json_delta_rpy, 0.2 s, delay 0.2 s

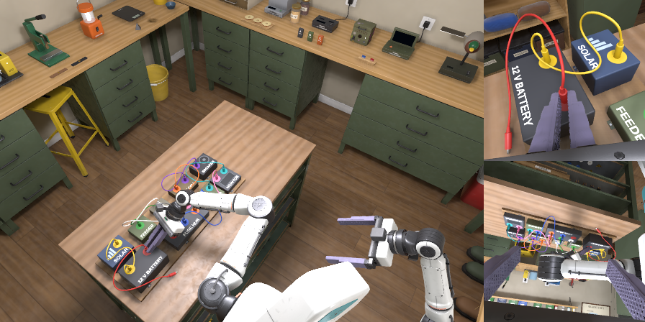R 381 17 381, -15 78 -61, -98 -19 0, 128. L 88 608 94, -73 20 -66, 26 97 0, 11. Base. Camera -173 -2 1325, 52 36 -77, 58 -82 1

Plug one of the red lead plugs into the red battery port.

{"left": {"position": {"x": 0.1, "y": 0.0, "z": 1.9}, "rotation": {"roll": 0.3, "pitch": 0.6, "yaw": -0.1}, "grip": 0.22}}
